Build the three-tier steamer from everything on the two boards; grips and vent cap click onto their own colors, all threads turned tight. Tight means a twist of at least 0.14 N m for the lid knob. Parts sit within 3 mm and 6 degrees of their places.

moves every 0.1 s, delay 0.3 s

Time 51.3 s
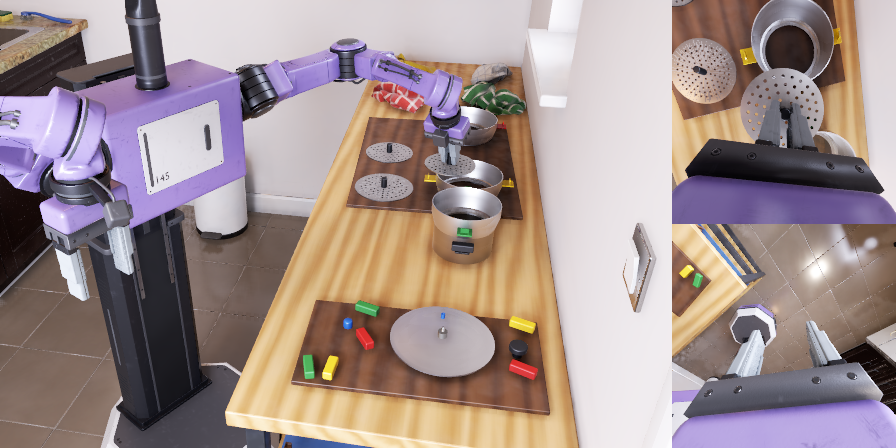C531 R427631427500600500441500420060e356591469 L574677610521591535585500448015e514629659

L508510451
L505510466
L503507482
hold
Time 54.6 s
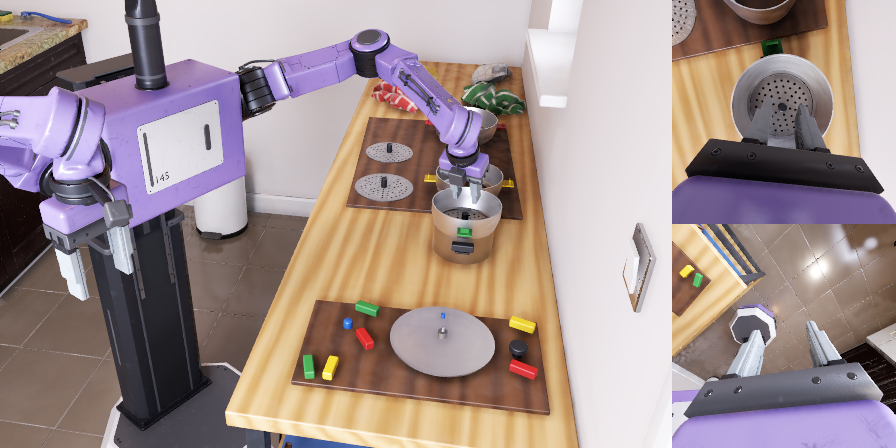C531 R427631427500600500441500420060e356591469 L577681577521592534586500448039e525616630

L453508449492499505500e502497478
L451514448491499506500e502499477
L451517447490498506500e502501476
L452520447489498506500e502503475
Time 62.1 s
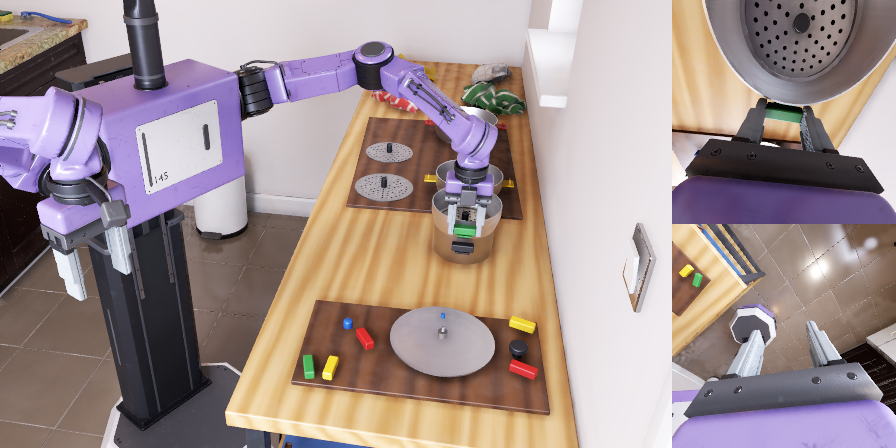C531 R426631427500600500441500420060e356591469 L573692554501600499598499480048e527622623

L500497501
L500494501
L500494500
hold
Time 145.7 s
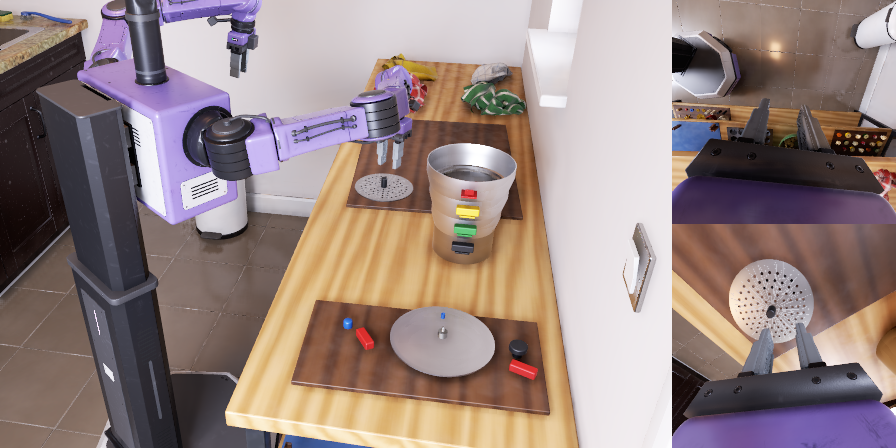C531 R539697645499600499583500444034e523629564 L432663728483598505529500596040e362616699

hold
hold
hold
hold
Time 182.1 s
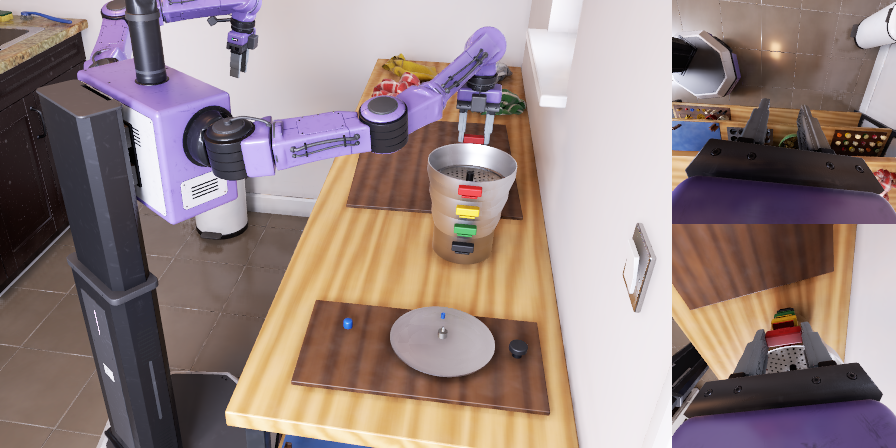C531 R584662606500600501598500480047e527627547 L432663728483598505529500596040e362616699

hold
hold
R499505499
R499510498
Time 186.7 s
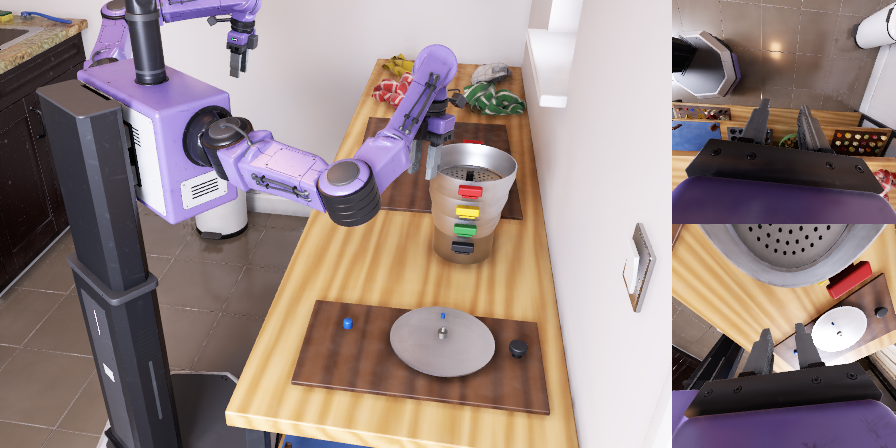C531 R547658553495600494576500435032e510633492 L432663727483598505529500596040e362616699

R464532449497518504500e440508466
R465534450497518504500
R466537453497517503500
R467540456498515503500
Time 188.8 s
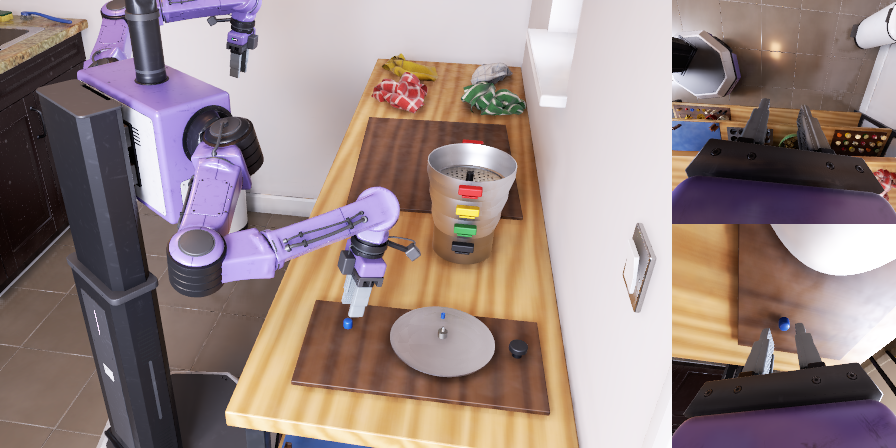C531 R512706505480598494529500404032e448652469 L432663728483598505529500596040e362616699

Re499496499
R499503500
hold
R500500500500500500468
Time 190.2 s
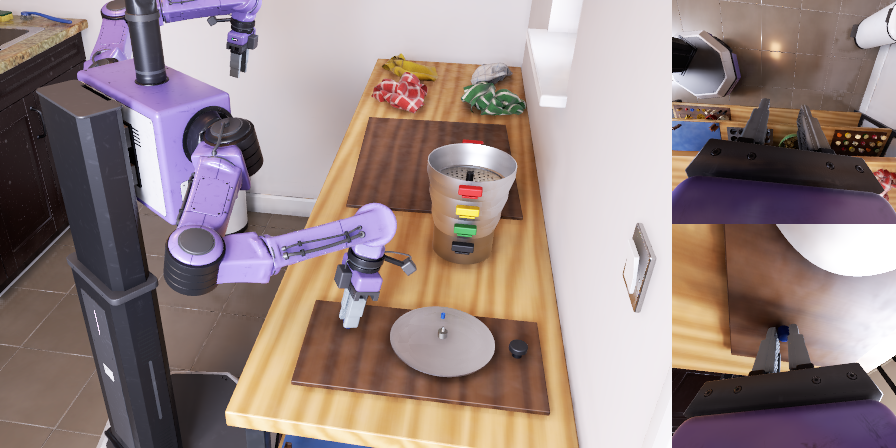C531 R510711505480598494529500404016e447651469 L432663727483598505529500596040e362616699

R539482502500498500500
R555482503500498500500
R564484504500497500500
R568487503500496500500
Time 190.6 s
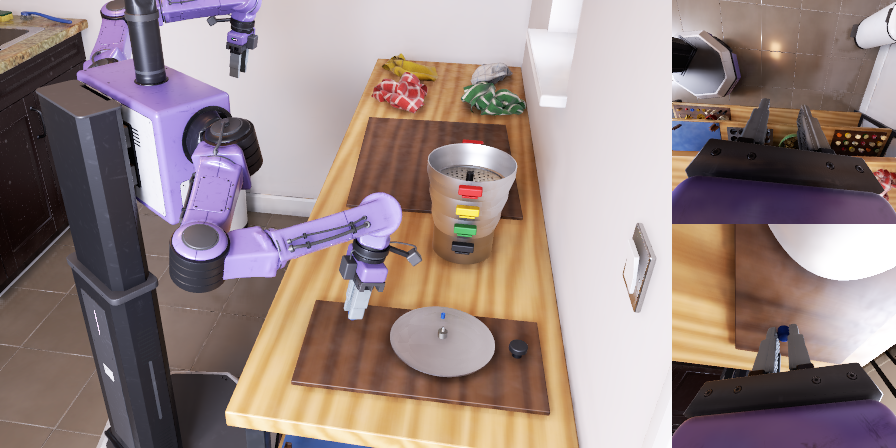C531 R516706505480598494530500405016e454649468 L432663728483598505529500596040e362616699

R568488503
R566490503499497499500
R561492503499497499500
R548495503
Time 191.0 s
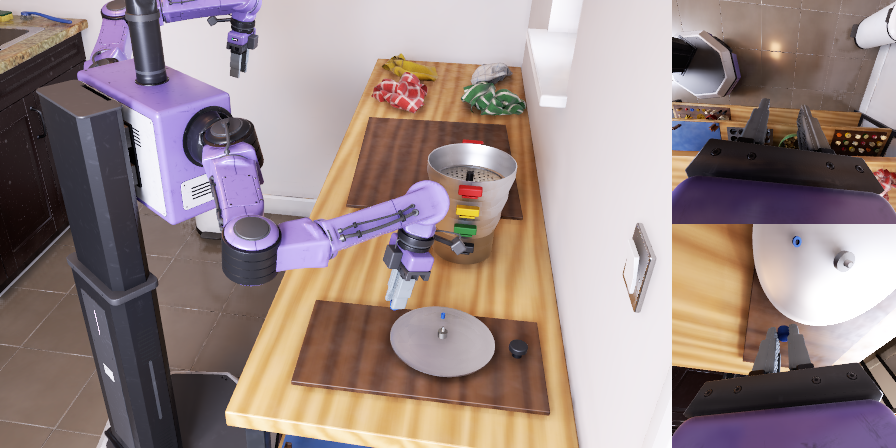C531 R536701506479597493533501406016e470647469 L432663727483598505529500596040e362616699

R533497502
R519498501
R509499499
hold
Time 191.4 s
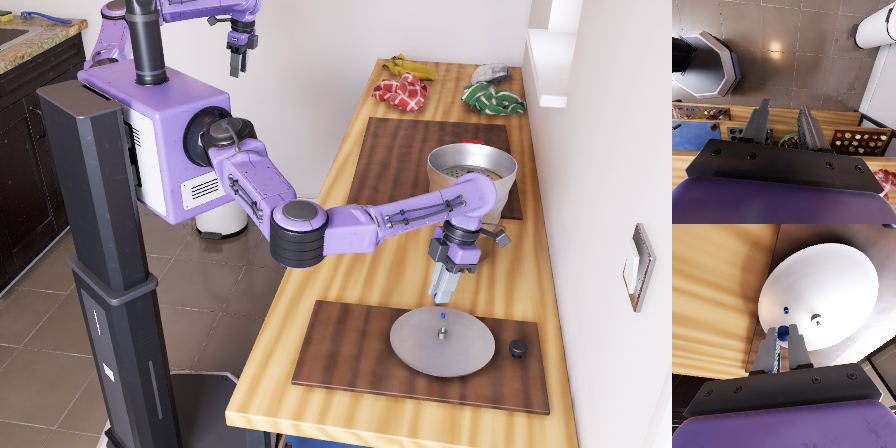C531 R556699507479597492536500407016e491642477 L433663728483598505529500596040e362616699

hold
hold
R498502499
R496505499
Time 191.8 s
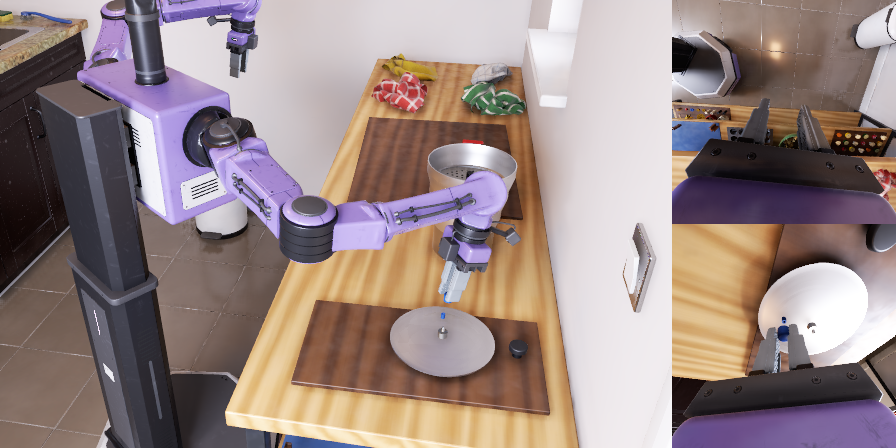C531 R559698507480598492536500407016e493642478 L432663727483598505529500596040e362616699

R495511498
R495516498501500500500
R497519498
R498519499
R499515500
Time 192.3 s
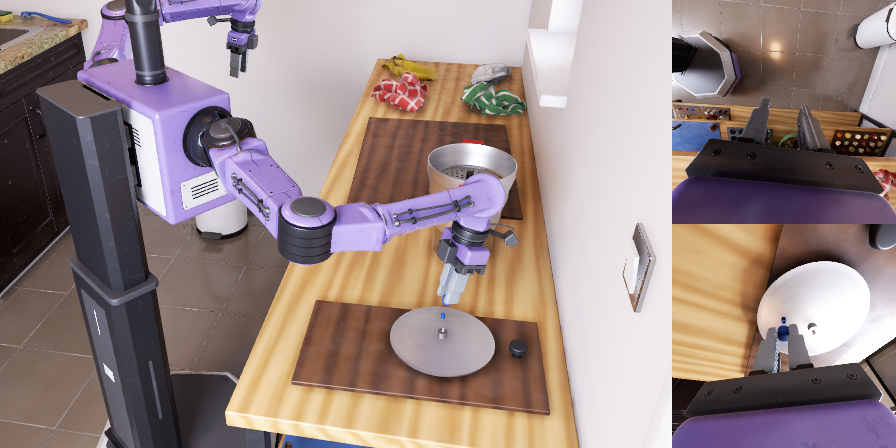C531 R558700506480598492536500407016e492643477 L432663728483598505529500596040e362616699

R500510500
R500506500
hold
hold
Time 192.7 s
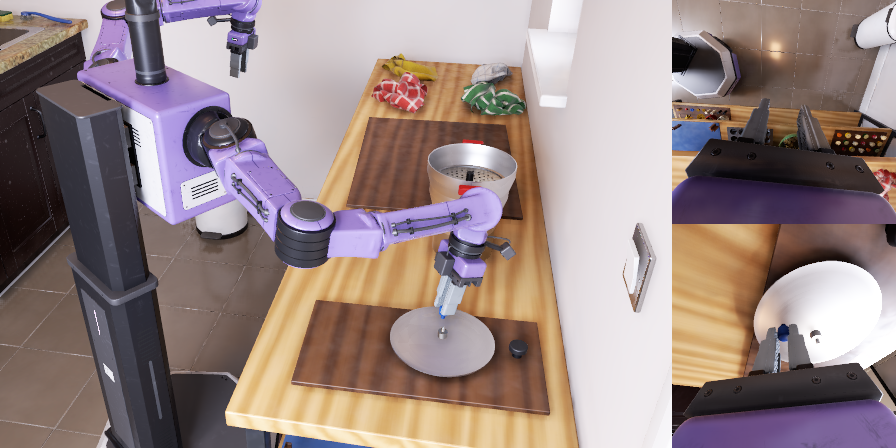C531 R557707506480598493536500407016e491644477 L432663727483598505529500596040e362616699

hold
R500504500
R500508500
R500511500
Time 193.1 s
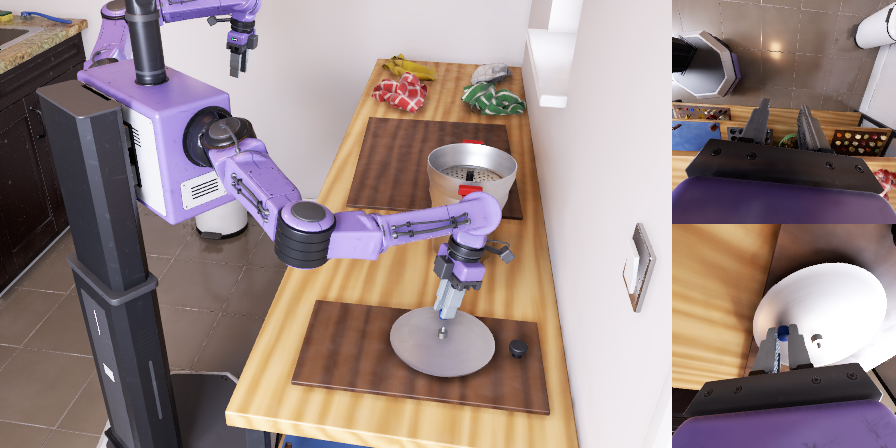C531 R557708506480598493536501407016e491644477 L432663727483598505529500596040e362616699

R500513500
R500513500
hold
R500508500
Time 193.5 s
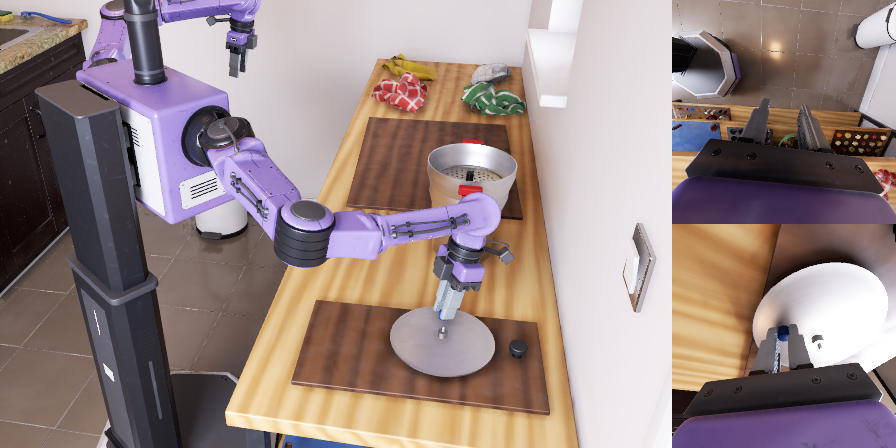C531 R557708506480598492536500407016e492644477 L432663728484599505529500596040e362616699

R500503500
R500498500
R500495500
R500494500
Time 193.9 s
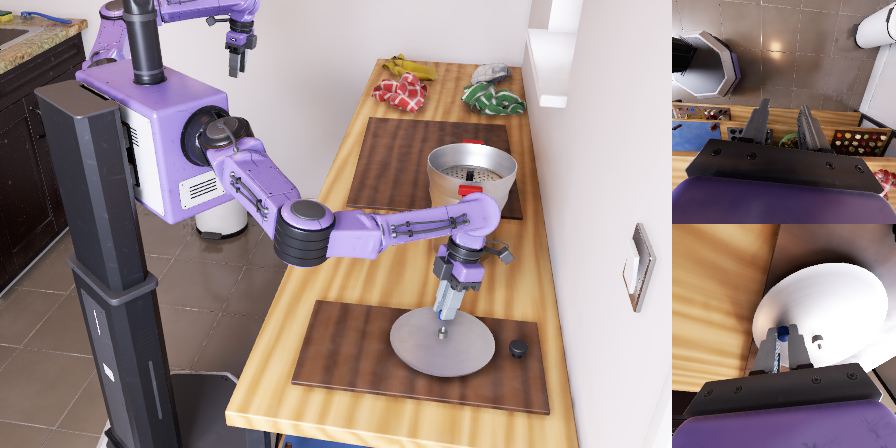C531 R557709506480598492536500407016e492644478 L432663728484599505529500596040e362616699

hold
hold
hold
hold
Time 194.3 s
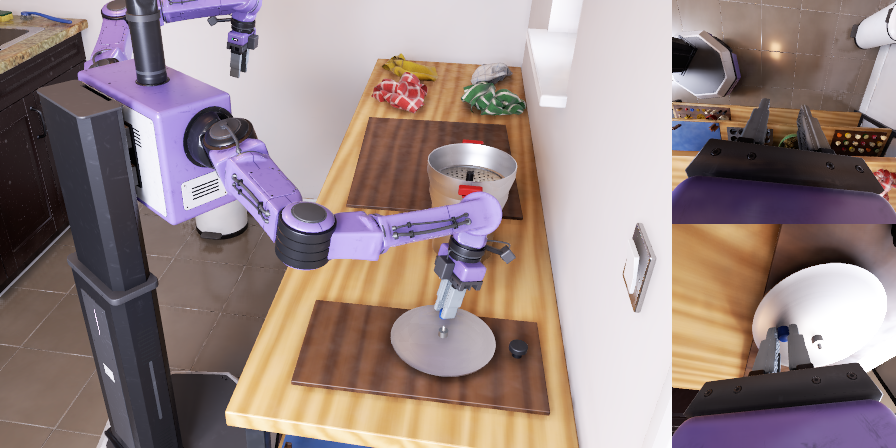C531 R557708506480598493536501407016e491645477 L433663727483598505529500596040e362616699

R500502500
R500504500
R499504500
R500503500500500500516
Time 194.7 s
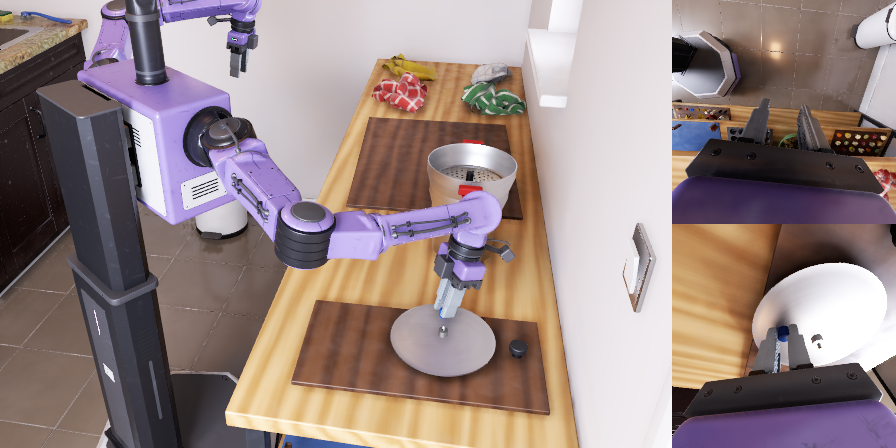C531 R557708506480598493536501407016e491644477 L432663727483598505529500596040e362616699

R500501500
hold
hold
R500499500
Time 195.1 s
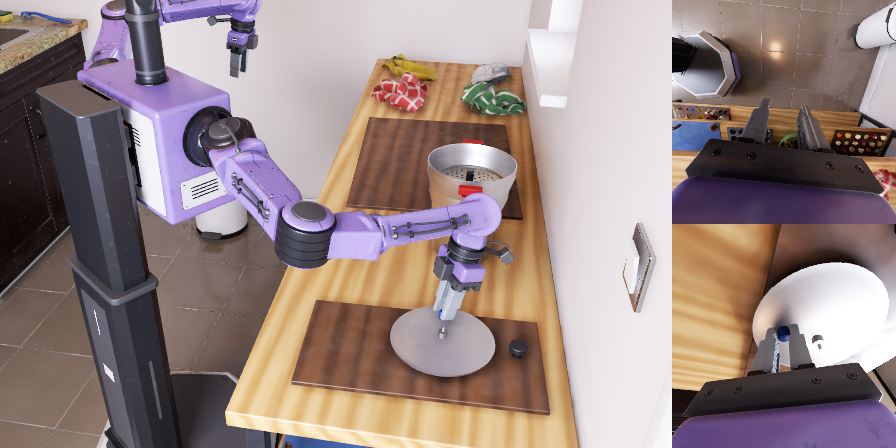C531 R557709506479598493536501407032e492644477 L432663728483598505529500596040e362616699

R501492501
R503485501
R504483501500499499500
R506485499500496499500
R515488491501489498500
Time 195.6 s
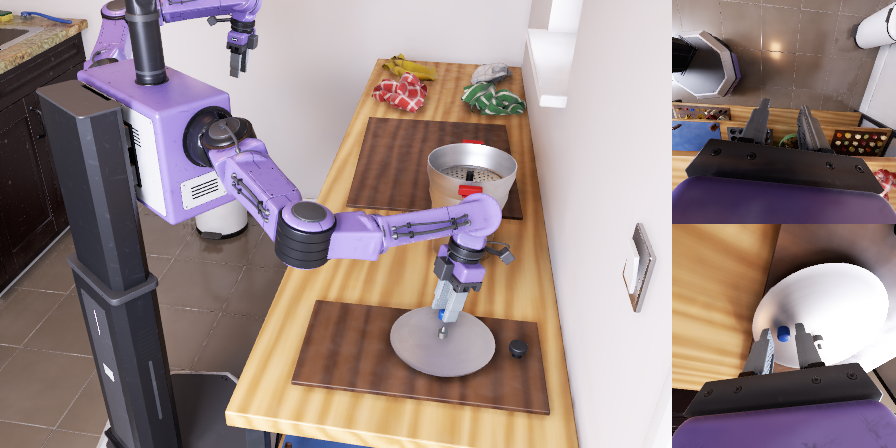C531 R557708506480598493536501407032e491644477 L432663727483598505529500596040e362616699

R526489483502481496516
R535493476503471495500
R540497472505463493500
R541501471506459493500
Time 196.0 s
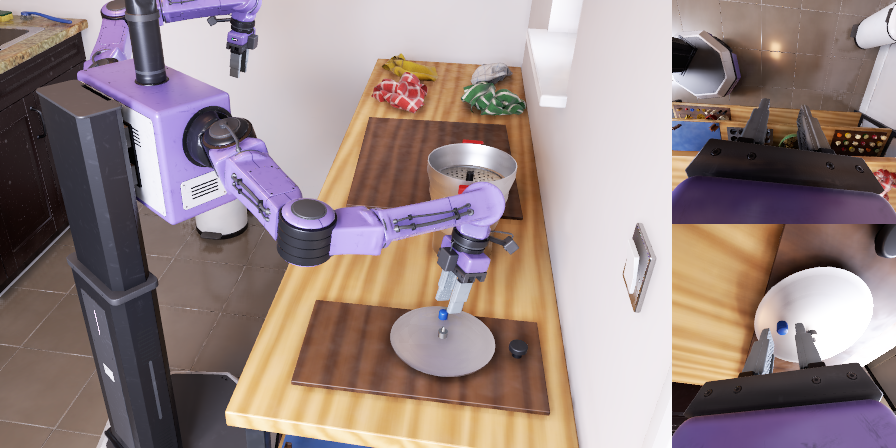C531 R561702505482598492543501410032e493643478 L432663728483598505529500596040e362616699

R541502471507458493500
R540503471507459494500
R539504471507462495500
R534504475506470496500
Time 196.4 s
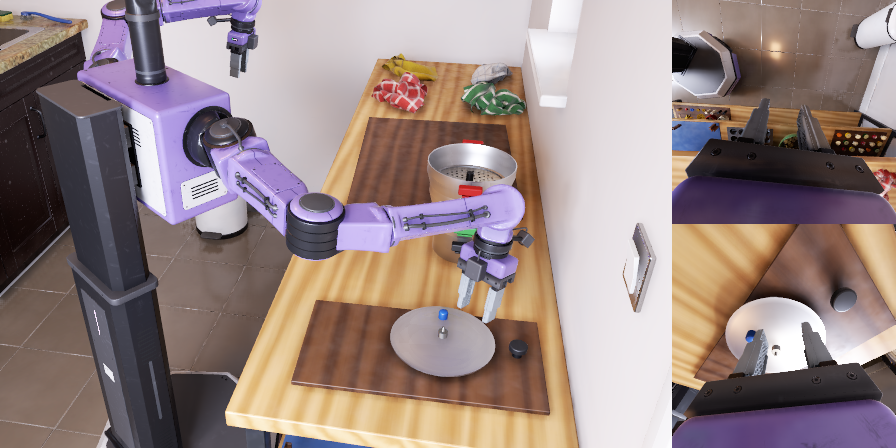C531 R572701497491599492572501431048e496642480 L432663728483598505529500596040e362616699

R526503481504480498500
R515501489
R507500495500496499500
hold
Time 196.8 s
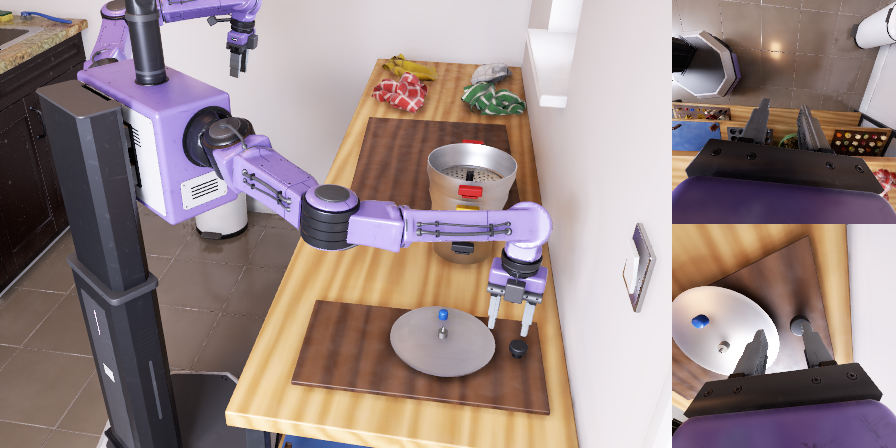C531 R586703486499600499596501472048e504639486 L432663727483598505529500596040e362616699

hold
hold
hold
R499506499
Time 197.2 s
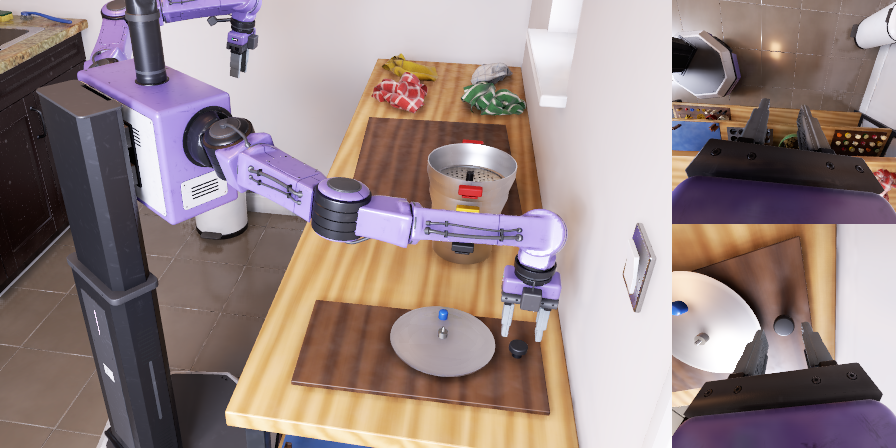C531 R589703484499600500597501478048e506639488 L432663728483598505529500596040e362616699

R499512499
R499519499
R500521500
R500520500
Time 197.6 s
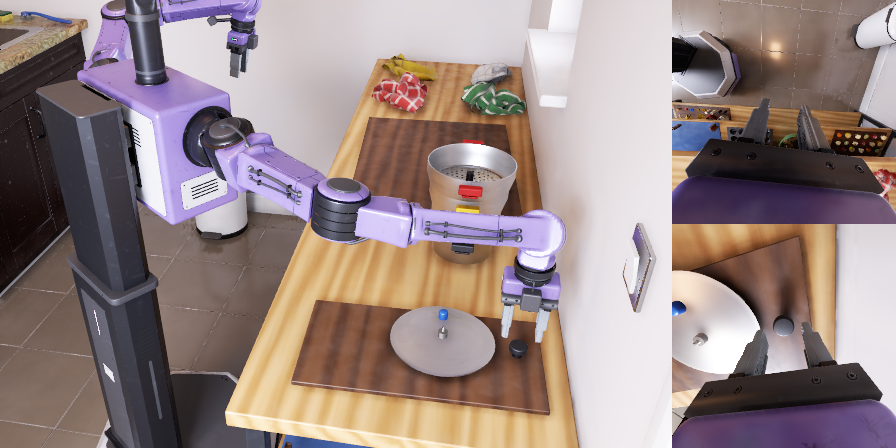C531 R589704484500600500597500478048e506639488 L432663728483598505529500596040e362616699

R500517499
R500512499
R500509500
hold
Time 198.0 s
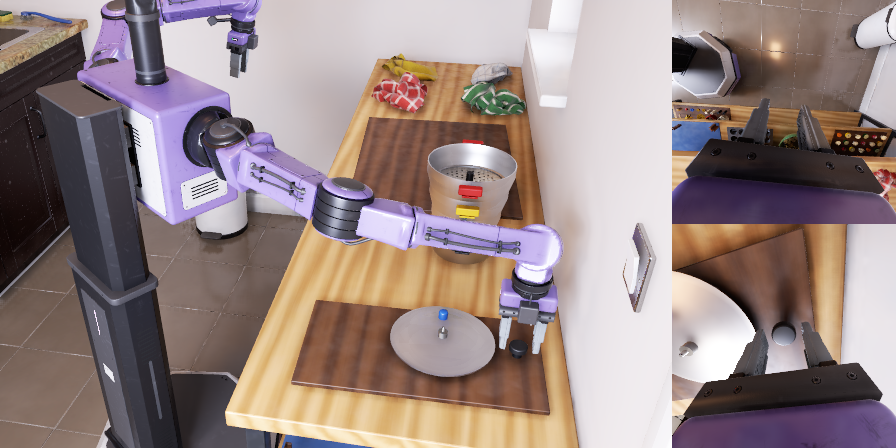C531 R589711484500600500597500478048e507639489 L432663727483598505529500596040e362616699

hold
hold
R499500500500500500460
R499500500500500500460
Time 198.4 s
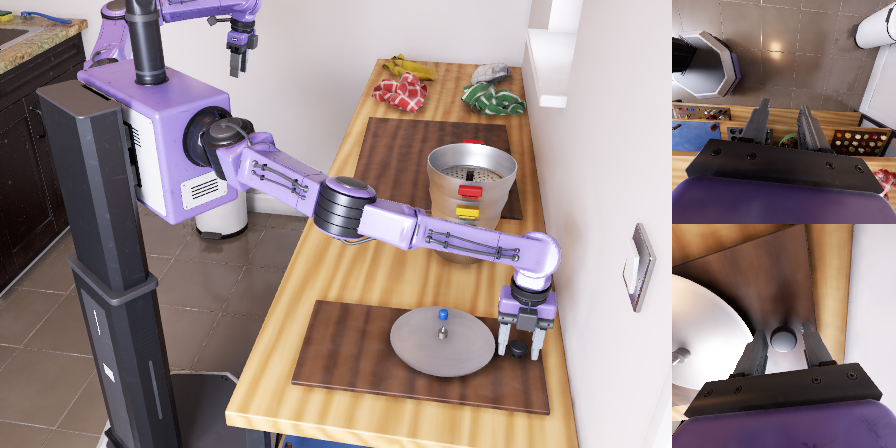C531 R589714484500600500597500478048e508639489 L432663727483598505529500596040e362616699

R500500500500500500461
hold
hold
hold
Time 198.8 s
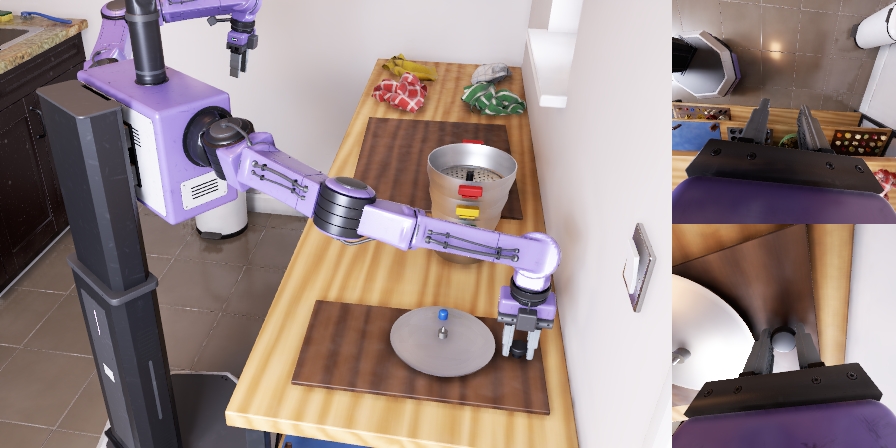C531 R589714484500600500597500478032e507639489 L432663727483598505529500596040e362616699

R500493500
R499487500
R498484500
R495485502500498500500
R484483504500492500500
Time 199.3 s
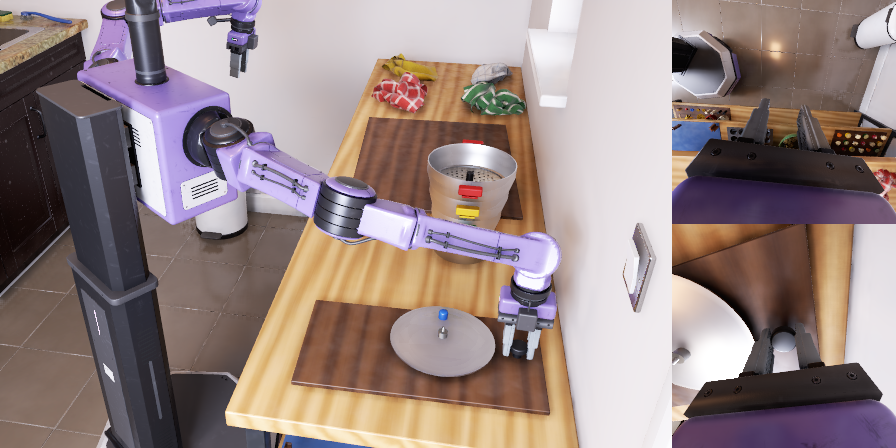C531 R589713484500600500597500478032e508639489 L432663728483598505529500596040e362616699

R473480507500486500500
R465478508500482500500
R462480509500479500500
R461484509500478500500
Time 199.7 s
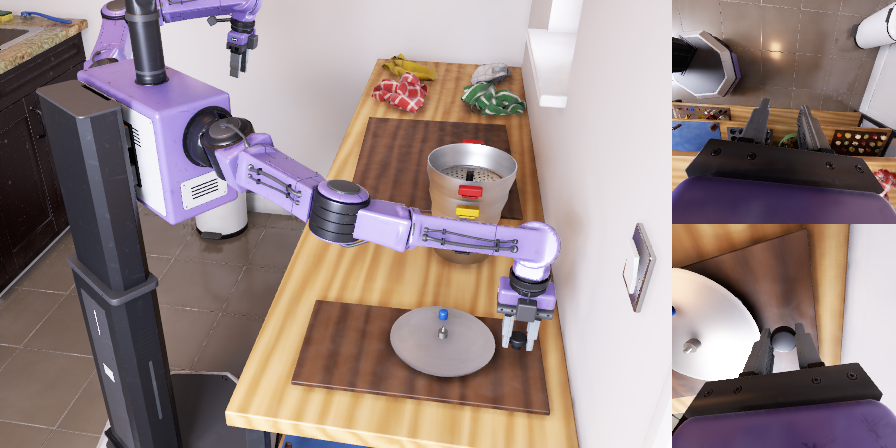C531 R587708484500600500598500481032e504640486 L432663728483598505529500596040e362616699

R462487510500478501500
R460490510500478501500
R459492510500478501500
R459496510500481501500
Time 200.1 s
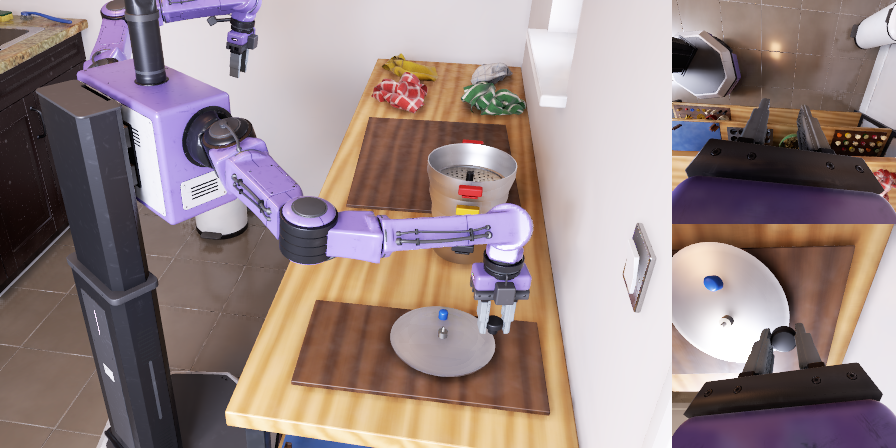C531 R575701487501600500600499504032e491643477 L432663727483598505529500596040e362616699

R463499509500485501500
R474502507500491501500
R486503504
R495502502501498501500
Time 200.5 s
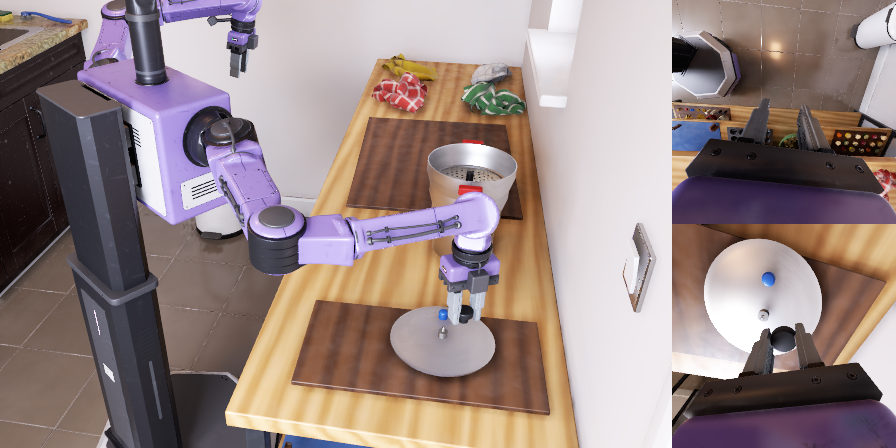C531 R562698491501600499596499528032e479643471 L432663727483598505529500596040e362616699

hold
hold
R499500500
hold
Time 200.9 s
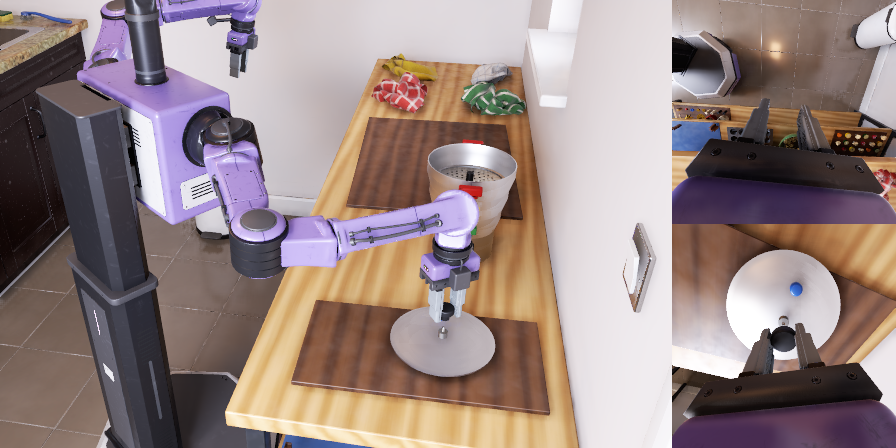C531 R555699493501600499593500536032e474644470 L432663728483598505529500596040e362616699

hold
hold
R501505499499500500500
R501510499
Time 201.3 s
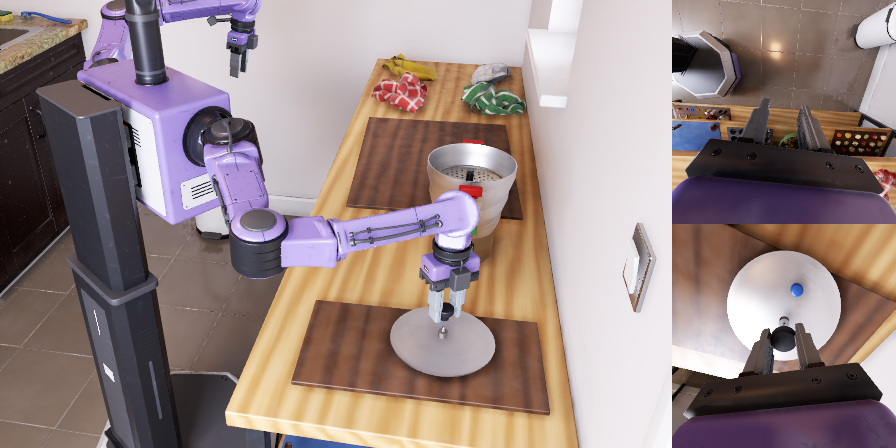C531 R555699493500600500593500536032e474644470 L432663728483598505529500596040e362616699

R501513499
R500513499
R500511500
R500508500
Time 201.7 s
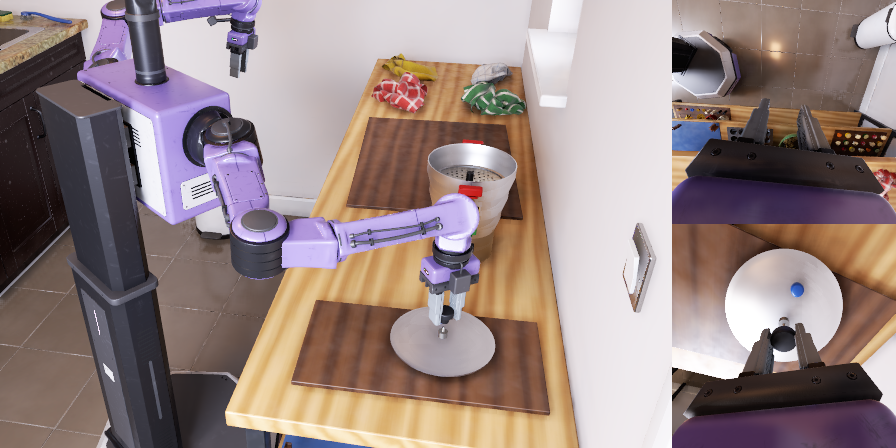C531 R555701492500600499593500536032e474644470 L432663728483598505529500596040e362616699

R500505500
hold
hold
hold
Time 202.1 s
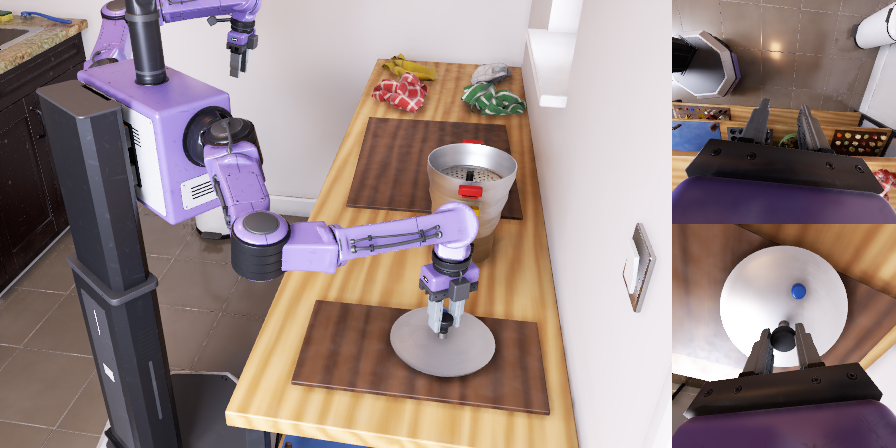C531 R555705492500600499593500536032e474645470 L432663727483598505529500596040e362616699

R500502500
R500503500500503500500
R500503500501516500500
R500502500501532500500
R500502500501549500500
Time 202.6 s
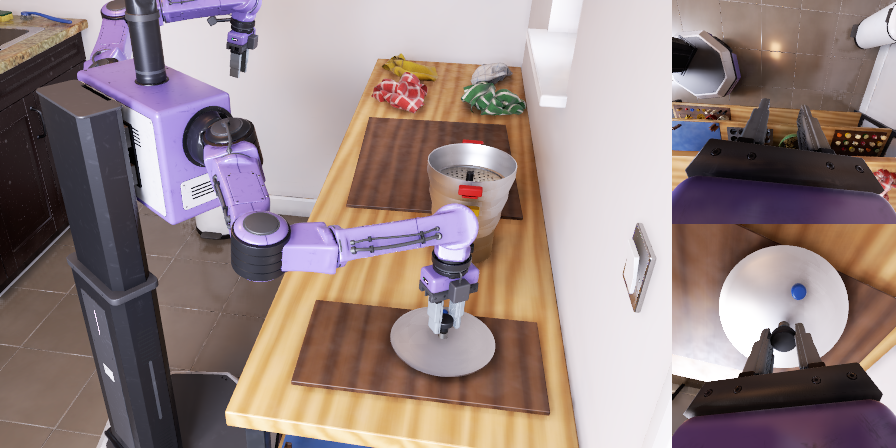C531 R555705492500600499593500536032e474645470 L432663727483598505529500596040e362616699

R500503500501560500500
R500503500500567500500
R500503500500569499500
R500503500500570499500
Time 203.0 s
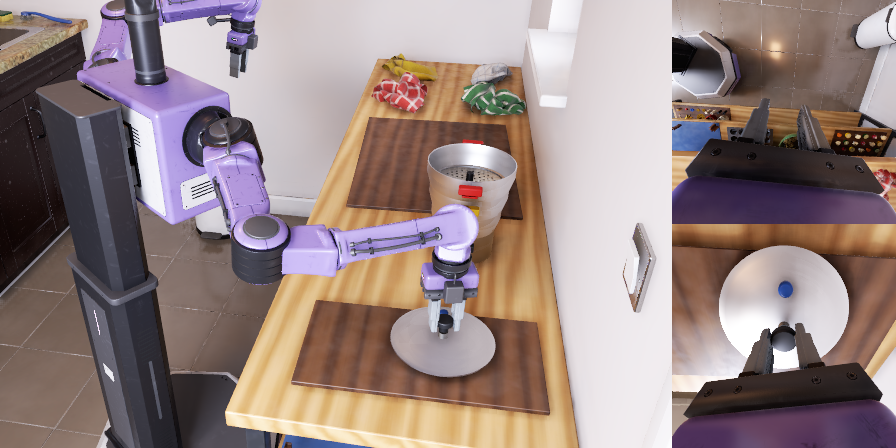C531 R555705492500600499599500488032e474648471 L432663728483598505529500596040e362616699

R500503500500570499500
R500503500500570499500
R500503500500570499500
R501503500500569499500
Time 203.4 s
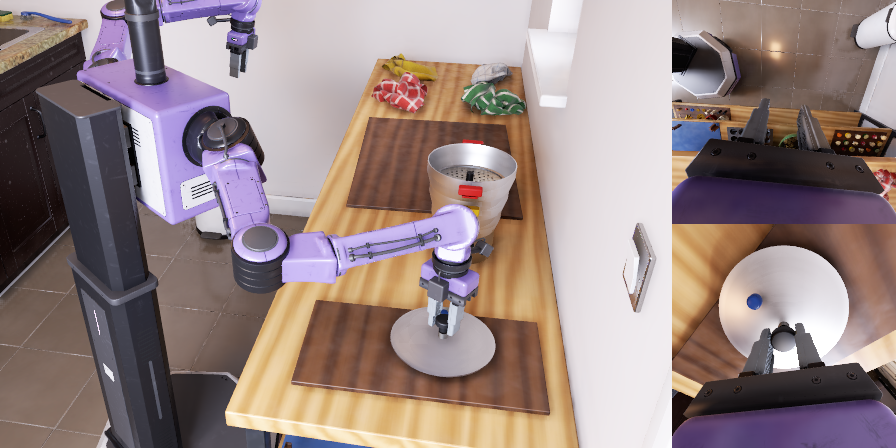C531 R555705492499600500568500426032e474652471 L432663728483598505529500596040e362616699

R501503500500569499500
R501503500500569500500
R501503500499570500500
R501503500499570500500
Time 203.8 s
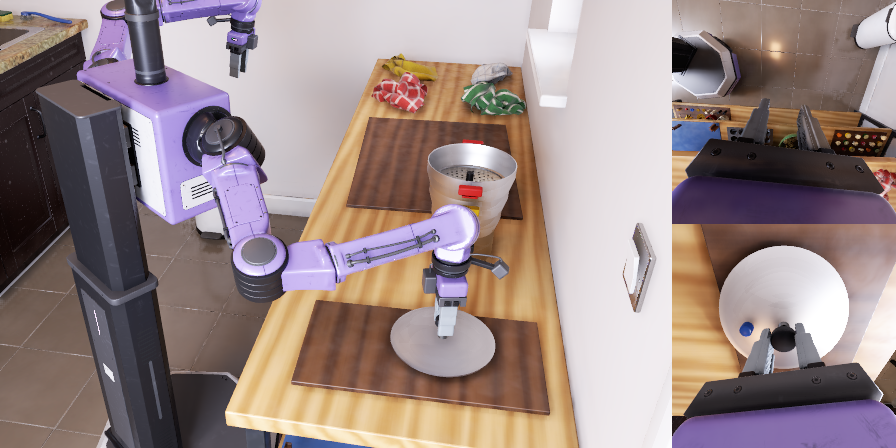C531 R555705492500600500493500400032e474658473 L432663728483598505529500596040e362616699

R501503499500570500500
R500503499500570500500
R500503499500570500500e502523513
R500503500500570500500
